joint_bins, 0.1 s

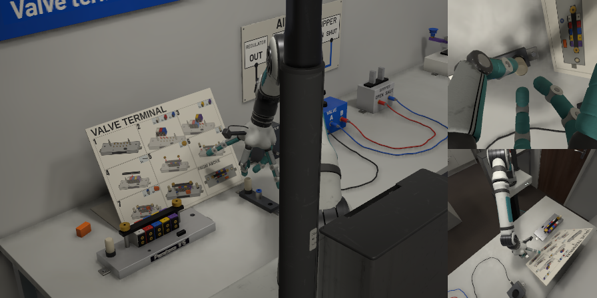R joints 37 45 80 17 53 23, 613 -343 94, 19 15 -97, 35 -93 -8, 29, tips 0 -22 146, 113 -36 129, 14 18 147, -13 18 146, -113 -37 129. Torso joints 726. Base. Camera -527 703 935, 68 -57 -45, -66 -75 -3

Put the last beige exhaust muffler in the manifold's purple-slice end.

128 130 128 129 126 127 47 128 128 128 128 128 128 128 128 128 128 128 128 128 128 128 128 128 128 128
